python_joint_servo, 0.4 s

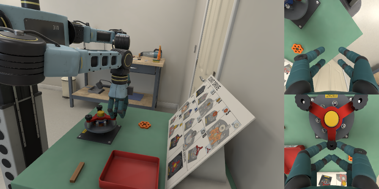R joints 80 23 -90 98 -100 87 161, 441 -33 97, 0 0 -100, -6 100 0, 19, tips 18 -17 130, 19 18 130, -19 5 126, -19 -5 127. L joints 86 58 -89 129 -94 89 -151, 366 177 142, 0 0 -100, -75 66 0, 33, tips 19 24 131, 19 -24 131, -19 -24 131, -19 24 131. Torso joints 734. Base. Camera 647 -584 403, -20 92 -34, 97 24 9
right.servo_j([1.400, 0.406, -1.573, 1.704, -1.742, 1.523, 2.815])
right.gripper.move(0.019)
right.move_thumb(0.018, -0.017, 0.130)
right.move_index(0.019, 0.018, 0.130)
right.move_middle(-0.019, 0.005, 0.126)
right.move_ring(-0.019, -0.005, 0.127)
left.servo_j([1.494, 1.019, -1.559, 2.257, -1.636, 1.557, -2.629])
left.gripper.move(0.033)
left.move_thumb(0.019, 0.024, 0.131)
left.move_index(0.019, -0.024, 0.131)
left.move_middle(-0.019, -0.024, 0.131)
left.move_ring(-0.019, 0.024, 0.131)
torso.move(0.734)
base.move(0.000, 0.000, 0.000)

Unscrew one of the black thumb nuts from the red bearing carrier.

right.servo_j([1.432, 0.369, -1.609, 1.712, -1.718, 1.499, 1.833])
right.gripper.move(0.004)
right.move_thumb(0.018, -0.002, 0.124)
right.move_index(0.019, -0.008, 0.119)
right.move_middle(-0.019, -0.007, 0.120)
right.move_ring(-0.019, 0.008, 0.119)
left.servo_j([1.494, 1.019, -1.559, 2.259, -1.636, 1.557, -2.628])
left.move_thumb(0.019, 0.025, 0.131)
left.move_index(0.019, -0.025, 0.131)
left.move_middle(-0.019, -0.025, 0.131)
left.move_ring(-0.019, 0.025, 0.131)
